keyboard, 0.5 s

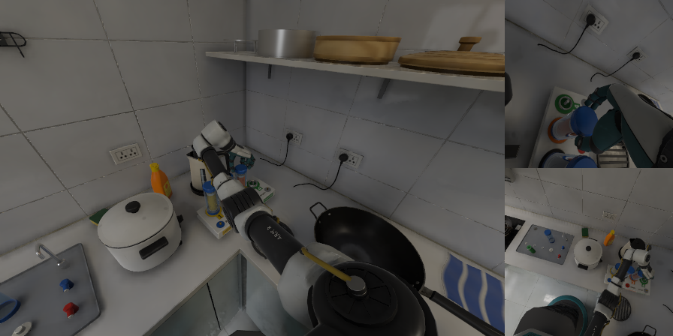R -39 464 651, 0 100 0, 89 0 45, 59, tips 14 9 124, 24 83 125, 6 82 125, -10 43 56, -22 42 51. Base. Head -45 34. Camera 1465, 1 58 81, 100 -3 0

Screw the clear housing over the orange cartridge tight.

> s1 q50 x1 thumb 1 2 0 ring 0 -2 6 little 0 -2 7
